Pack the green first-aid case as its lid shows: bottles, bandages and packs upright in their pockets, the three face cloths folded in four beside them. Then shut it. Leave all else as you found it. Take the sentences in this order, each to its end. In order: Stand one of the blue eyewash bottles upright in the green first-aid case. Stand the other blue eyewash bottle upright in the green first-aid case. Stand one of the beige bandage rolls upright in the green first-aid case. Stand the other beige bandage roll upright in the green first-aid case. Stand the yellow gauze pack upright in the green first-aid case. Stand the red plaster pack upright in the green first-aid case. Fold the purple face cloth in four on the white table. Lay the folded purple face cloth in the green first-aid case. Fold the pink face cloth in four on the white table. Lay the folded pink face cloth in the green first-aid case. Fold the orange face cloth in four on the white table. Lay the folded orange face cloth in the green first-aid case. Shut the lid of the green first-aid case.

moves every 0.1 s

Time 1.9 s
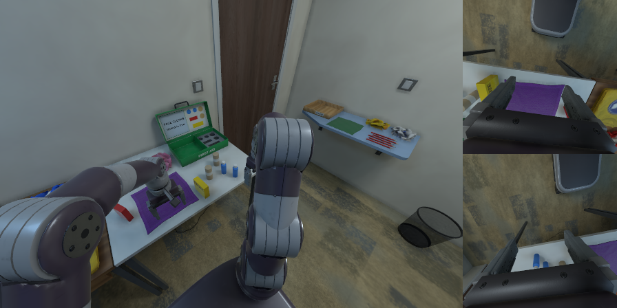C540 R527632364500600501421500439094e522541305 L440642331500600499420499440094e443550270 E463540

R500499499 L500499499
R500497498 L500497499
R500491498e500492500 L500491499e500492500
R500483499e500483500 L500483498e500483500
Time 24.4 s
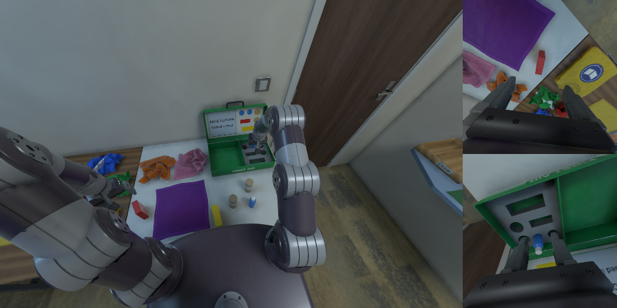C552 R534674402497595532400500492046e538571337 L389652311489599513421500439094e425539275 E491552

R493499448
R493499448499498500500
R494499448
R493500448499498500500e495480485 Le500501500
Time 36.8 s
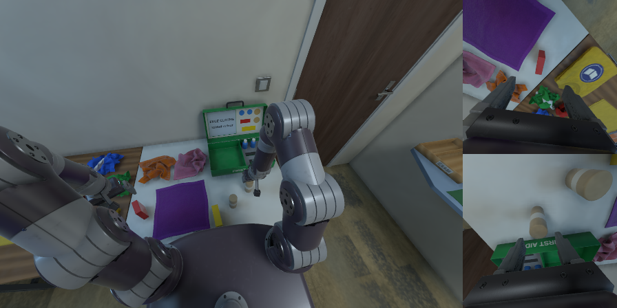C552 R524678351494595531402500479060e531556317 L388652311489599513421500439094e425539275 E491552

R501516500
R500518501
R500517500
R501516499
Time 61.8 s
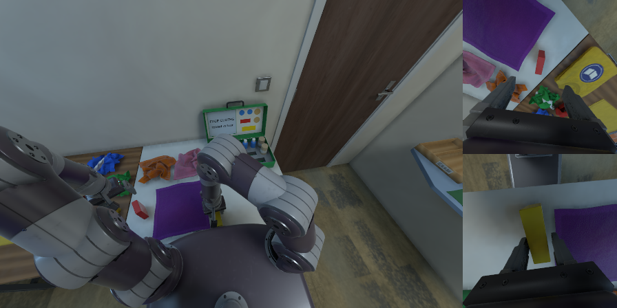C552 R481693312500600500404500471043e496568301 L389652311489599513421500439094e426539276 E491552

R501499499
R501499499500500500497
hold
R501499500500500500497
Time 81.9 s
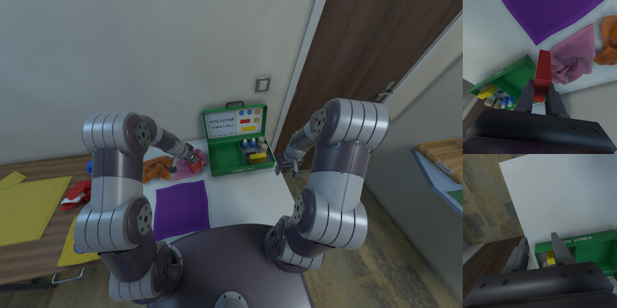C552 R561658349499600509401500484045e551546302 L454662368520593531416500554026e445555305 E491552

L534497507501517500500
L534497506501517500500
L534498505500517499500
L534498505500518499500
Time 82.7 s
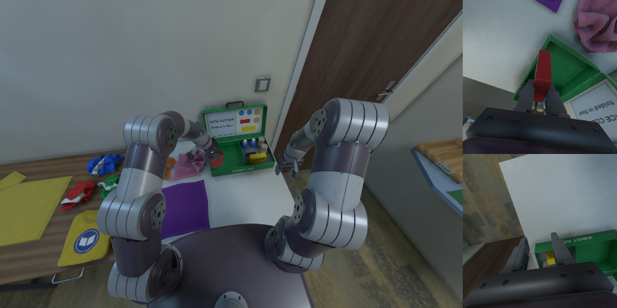C552 R561658349499600509401500484045e551546302 L483661374533593517454500589026e457561312 E491552

L530497505501516500500
L518498503500510500500
L506499500500503499500
hold
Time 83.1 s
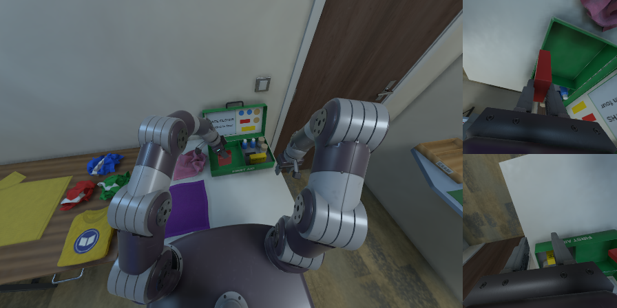C552 R561658349499600509401500484045e551546302 L492661375535593512468500595026e461565314 E491552

hold
hold
hold
L499499499
L498499499
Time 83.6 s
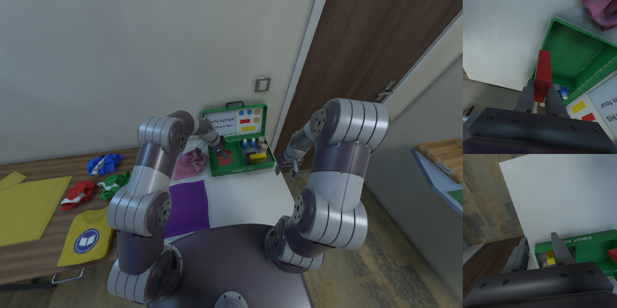C552 R561658349499600509401500484045e551546302 L492661376535593512467500595026e461564314 E491552

hold
hold
hold
B504498500
B514491500
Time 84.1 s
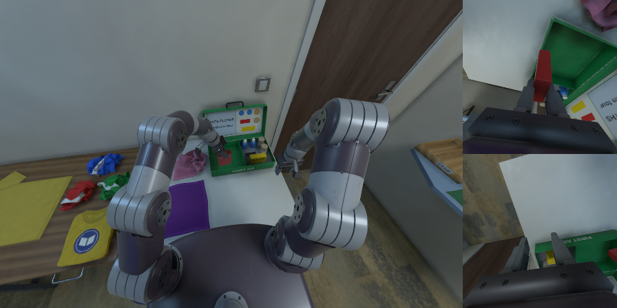C552 R561657349499600509401500484045e551546303 L492661376535593512467500595026e461564315 E491552

B526482500
B537476499
B542473499
B540474500
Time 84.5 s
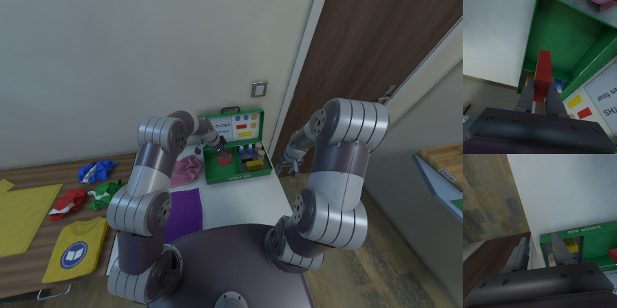C552 R561658349499600509401500484045e551546302 L491661376535593512467500595026e460565315 E491552

B531479500
B518488500
hold
hold
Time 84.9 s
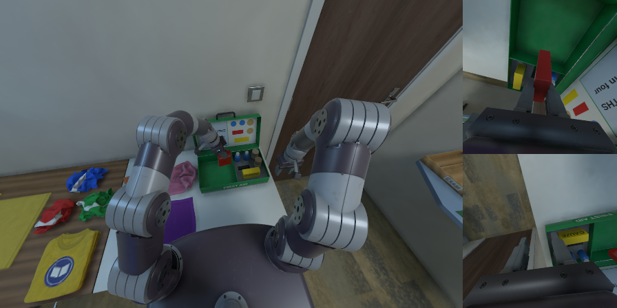C552 R560658347498600508401500484045e549546299 L491661374535593512467500595026e459564312 E491552

L498498497
hold
hold
hold
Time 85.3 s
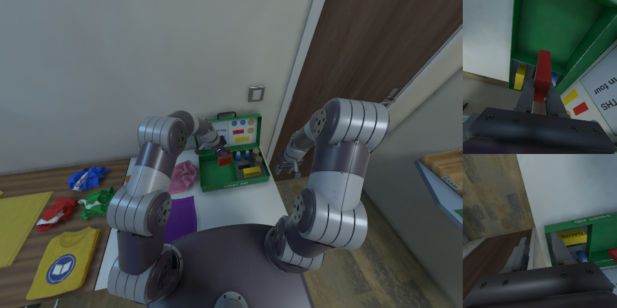C552 R561658349499600509401500484045e551546302 L492661376535593512467500595026e460565314 E491552

hold
hold
R499498498
hold
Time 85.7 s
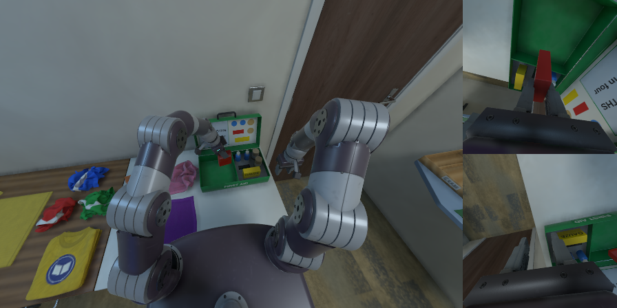C552 R561657349499600509401500484045e551546302 L492661376535593512467500595026e461564315 E491552

L507501502500502500500
L524503507500505500500
L537505511500507500500
L541506512500508500500
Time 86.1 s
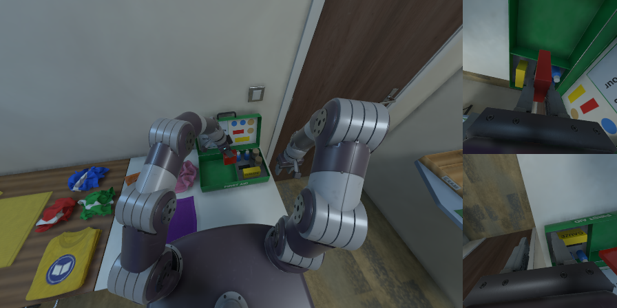C552 R561658349499600509401500484045e551546302 L501663379536593509474500596026e466569317 E491552

L539507510501507500500
L536510508501505499500
L531513506501503499500
L523516504
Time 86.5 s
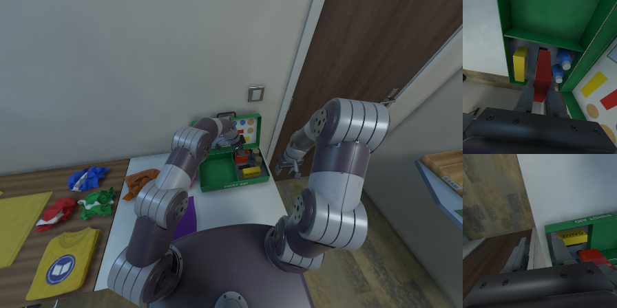C552 R561658349499600509401500484045e551546302 L516668383536593507482500598026e474581321 E491552

L516518502
L507518500500500499500
L502518499
L499518500
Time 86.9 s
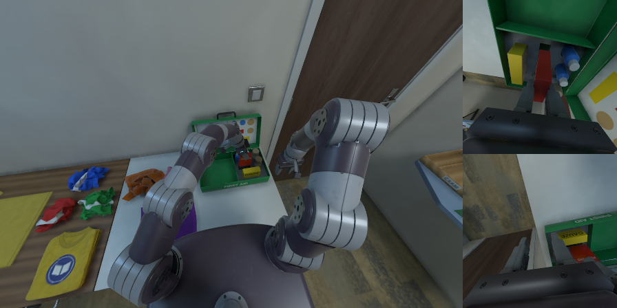C552 R561658349499600509401500484045e550546302 L521676383537593506482500598026e477588323 E491552

L499515499
hold
hold
hold
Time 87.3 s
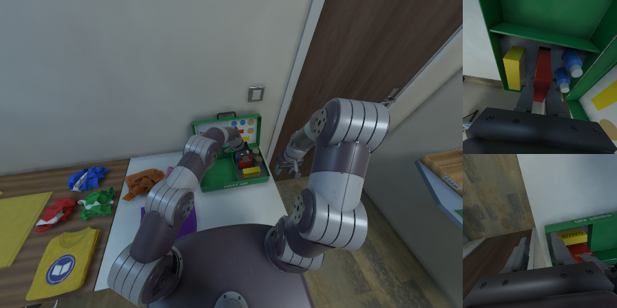C552 R561658349499600509401500484045e551546302 L521680383537593507482500598026e477591324 E491552

L499499499
L499501499
L499504499
L499505499
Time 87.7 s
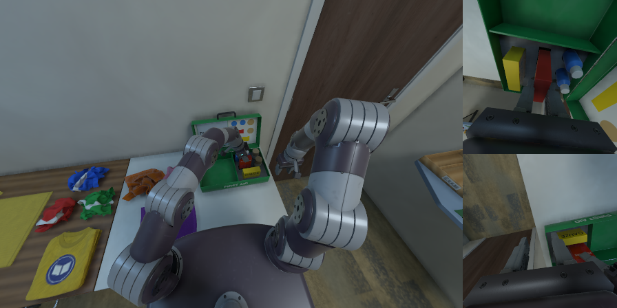C552 R561658349499600509401500484045e551546302 L521682383537593506482500598026e477592324 E491552

L499504499
L499503499
L499503499
L499504499
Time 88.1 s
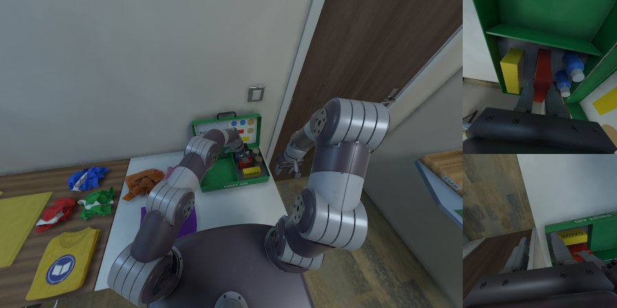C552 R561658349499600509401500484045e551546302 L521684384537593507482500598026e477593325 E491552

L499507498
L499508498
L499508499
L499509499
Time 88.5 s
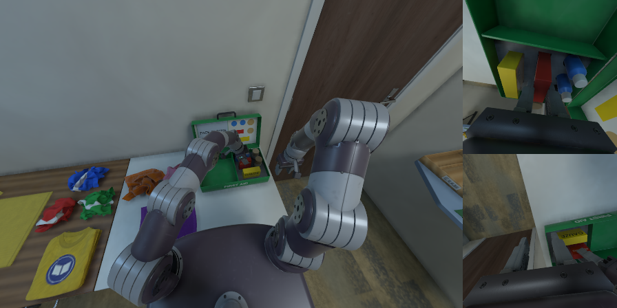C552 R561658349499600509401500484045e551546302 L520688383537593506482500598026e477597325 E491552

L499509499
L500506500
hold
L499500498
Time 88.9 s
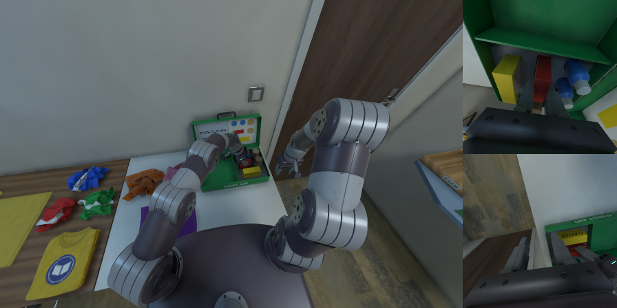C552 R561658349499600509401500484045e551546302 L521691384537593506482500598026e478599326 E491552

hold
L499499499
L499499499500500500510
hold
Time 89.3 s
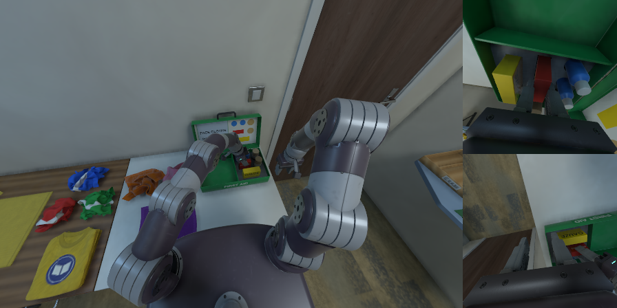C552 R561658349499600509401500484045e551546302 L520691383537593507482500598034e477598326 E491552

hold
hold
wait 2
R495501497500493500500 L497488499
R490503496499486499500 L495478498
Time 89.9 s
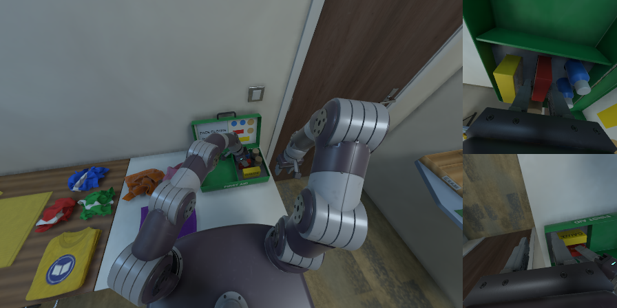C552 R560658348498600509402500480045e550546302 L520689383537593507482500598036e477597325 E491552

R488504496498483499500 L494474498
R489504496498483499500 L493475497
R489504496499484499500 L490476494500500501500
R489504496499484499500 L485478489500500502500
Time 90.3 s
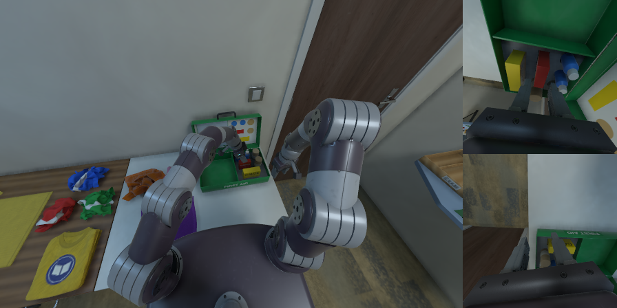C552 R555660347498600506410501456045e549547304 L517678382536593507482500598036e475587323 E491552

R489504496499483499500 L478483483499499504500
R489504496499483499500 L472488478499499505500
R489504496499484499500 L469491476498499506500
R489503496499484499500 L468492475498499506500
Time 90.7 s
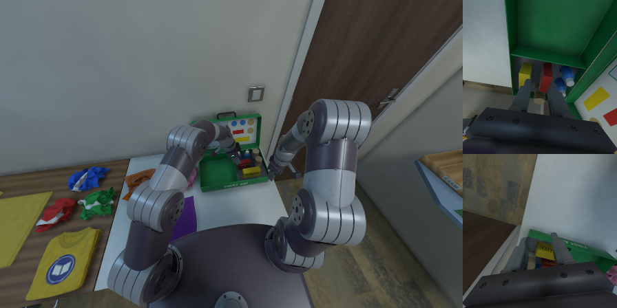C552 R551662346499600503424501435045e546548305 L506673374530595506480500598036e471575318 E491552

R490503497499484500500 L469492475498499506500
R490504497498484500500 L469492475499499506500
R488504496499483499500 L469492475499499506500
R487505495499483499500 L469493475498499506500
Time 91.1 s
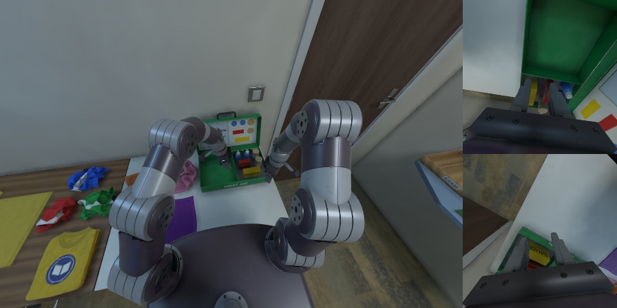C552 R546664345500600501443500418045e544549307 L493669364522597506479499598036e466564312 E491552

R484506495499484500500 L470497473498499506500
R480507495500484500500 L472501472498499506500
R479508494501484500500 L473504472498500505500
R479508493500484500500 L473507471499500505500
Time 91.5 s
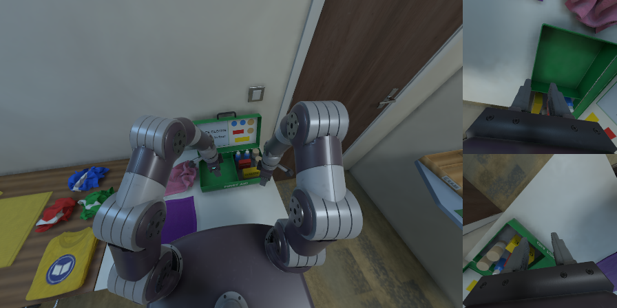C552 R539668343500600500465500406045e540551308 L481669352515599504478500597036e462558306 E491552

R478508493500484500500 L474508471499500505500
R478508494500483501500 L474509471499500504500
R478508494500483501500 L474509471499500504500
R478509494500484500500 L474508471498499505500
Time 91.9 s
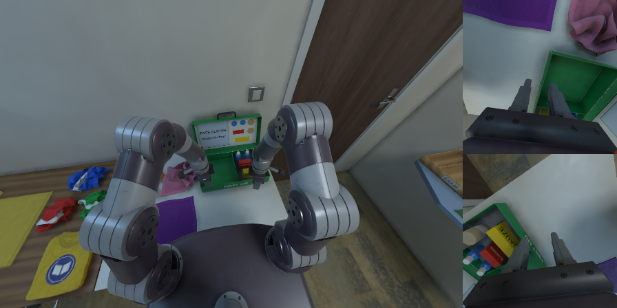C552 R529672341500600500490500401045e534553310 L470673340509600503478499597036e458555303 E491552

R478509494500484500500 L474508471498499505500
R479508494500483501500 L475508471499500504500
R479508494500483501500 L475508471499500504500
R480507494501485501500 L476507473499500504500
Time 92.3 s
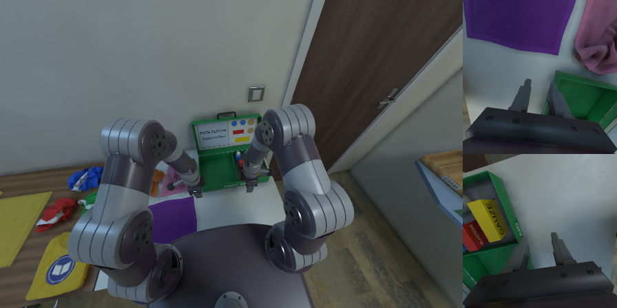C552 R520676339501600500515500401045e528556312 L459676327503600501477500597036e455554300 E491552

R487504496501491501500 L485504483
hold
L500500499500500501500
hold
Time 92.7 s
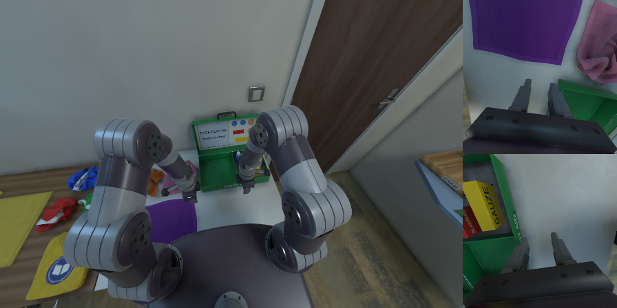C552 R516677338500600500523500403045e526557312 L455678323501600501477500597036e453554300 E491552

L501499499
hold
R500500499
B497505500
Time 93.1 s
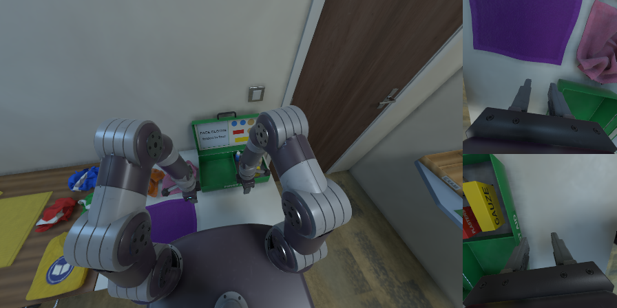C552 R517678338500600500523501403045e526557312 L456678323501600501477500597036e453554300 E491552

B491513500
L498499498500500500500 B485522500
R497497496500500499500 B479530500
B473538500
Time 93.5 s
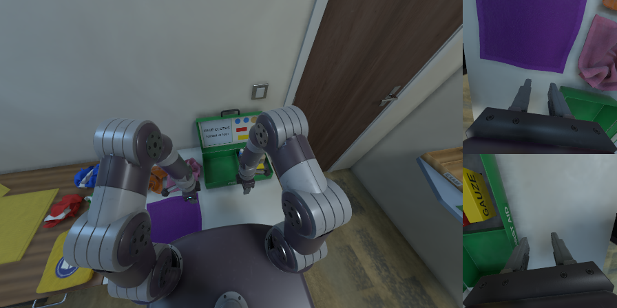C552 R516678337500600500523500403045e525556311 L455678322500600500477500597036e452554298 E491552

B469545500
B467549500
B464552500
B463554500
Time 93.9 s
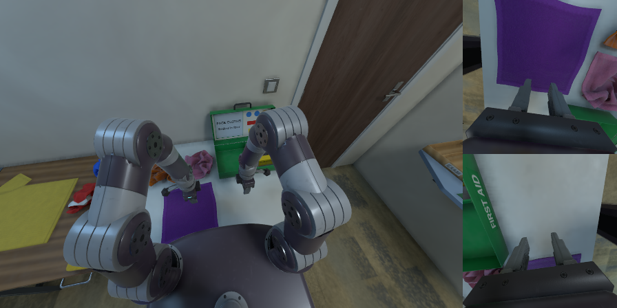C552 R517677338500600500523500403045e526557312 L455678323500600500477500597036e453554299 E491552

B463554500
B464552500
B466549500
B469545500
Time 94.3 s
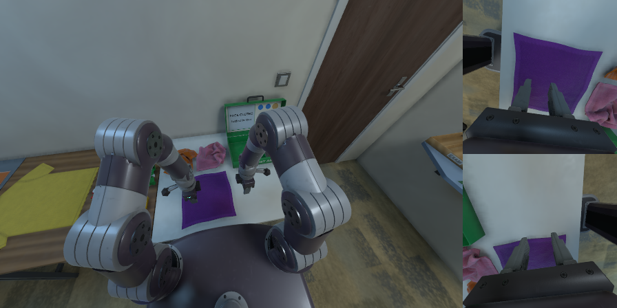C552 R517677338500600500523500403045e526557313 L456678324500600500477500597036e454554300 E491552

B474538500
B479531500
B484523500
B490514500
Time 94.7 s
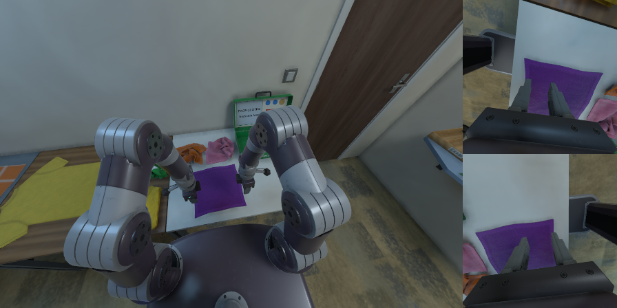C551 R517677338500600500523500403045e527557313 L456678324501600501477500597036e454554300 E491552

hold
hold
hold
hold
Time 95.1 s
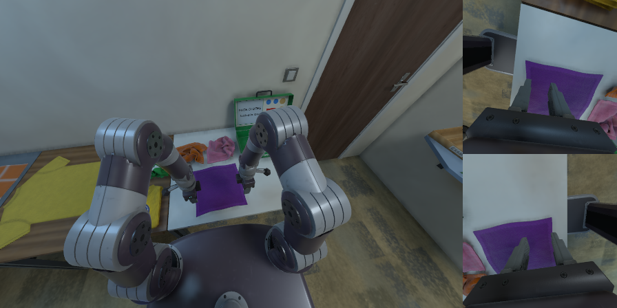C552 R516678338500600500523500403045e526557312 L455678323500600500477500597036e453554299 E491552

hold
hold
hold
hold
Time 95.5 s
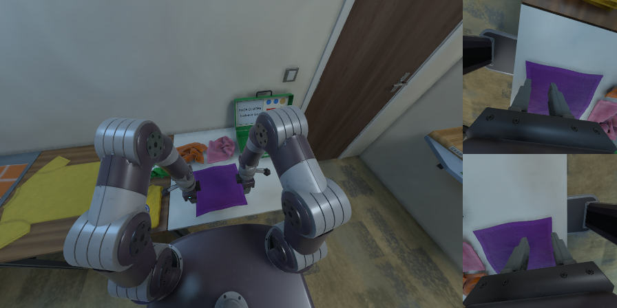C552 R517677338500600500523500403045e526557312 L456678323500600500477500597036e453554300 E491552

hold
E508503
E524508
E536512
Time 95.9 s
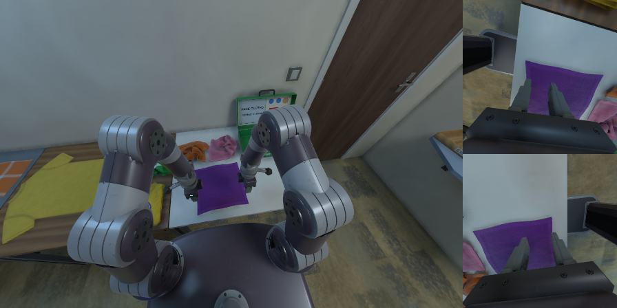C553 R522677337500600500518500402045e530556311 L461677326500600500482500598036e457554302 E494553

E534511
hold
hold
hold
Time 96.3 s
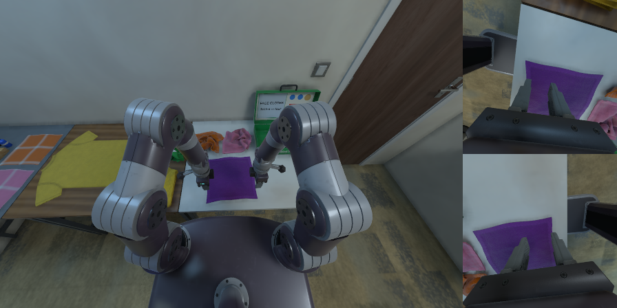C554 R532677335500600500509500400045e538556308 L470677330500600500492500600036e464553306 E500554

hold
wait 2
R500502498500500500493 L500502498
R499515495 L500516494
R499530492 L501531491
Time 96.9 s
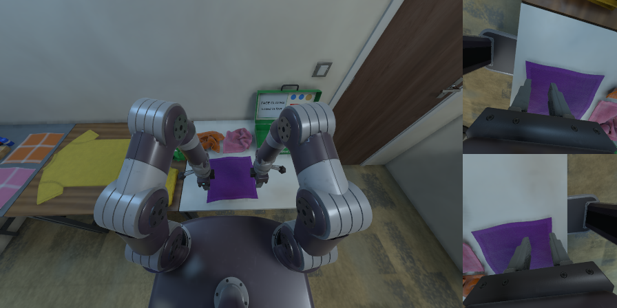C554 R532679334500600500508500400038e537558310 L470680329500600500492500600036e465555309 E500554

R499536492 L501538490
R498536491 L501537489
R498533491 L501535489
R499529492501500500497 L501532490
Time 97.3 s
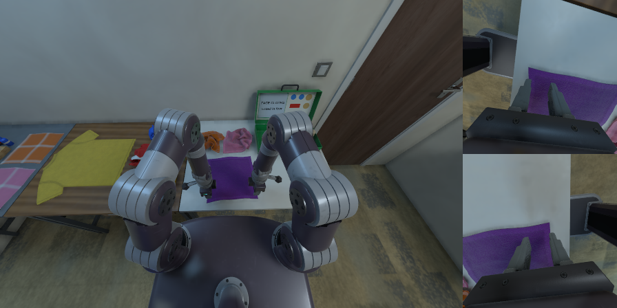C554 R532696331500600499508499400038e534570317 L470696324500600500492500600036e469569317 E500554

R500522495 L501524494
R500516498 L500517498
R500513499 L500514499
R500513499 L500513499
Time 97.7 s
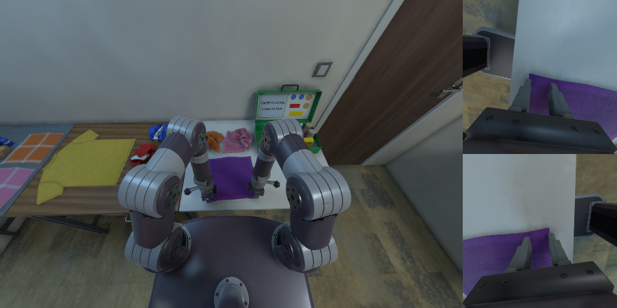C554 R532704330500600500508500400035e534578320 L471706323500600500492500600036e470578321 E500554

R500507500 L500507499
R500501499500500500500
Re502501493
R500499499e502501493 Le500500501
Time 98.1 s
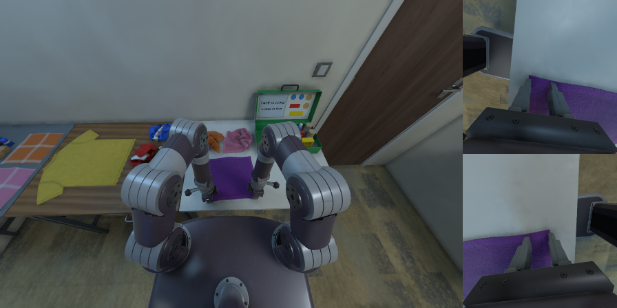C554 R532706330500600500508500400035e534580319 L471708323500600500492500600036e470580322 E500554

Re502501494
hold
L500499500
hold
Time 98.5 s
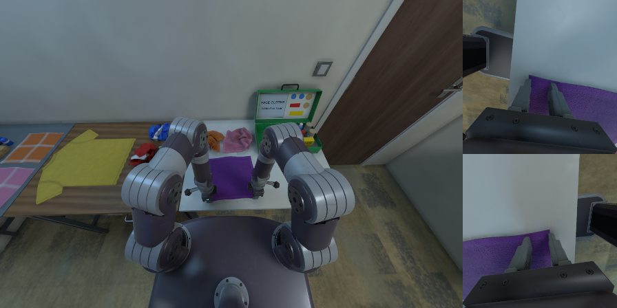C554 R532705330500600500508500400035e534580318 L471707323500600500492500600036e470579322 E500554

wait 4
L501500499
hold
hold
hold
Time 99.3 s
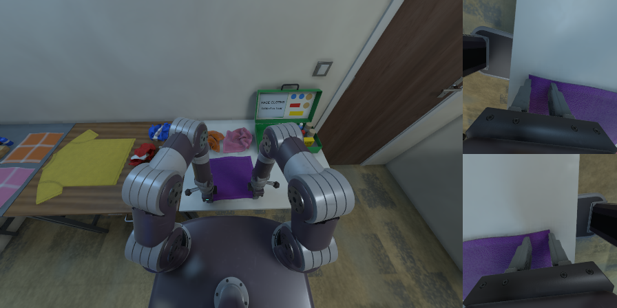C554 R532705330500600500508500400035e534580318 L471707323500600500492500600036e471579322 E500554

R500501499 L499500500
R500502499 L499501500
R500503500 L500502499
R500502500 L500502499
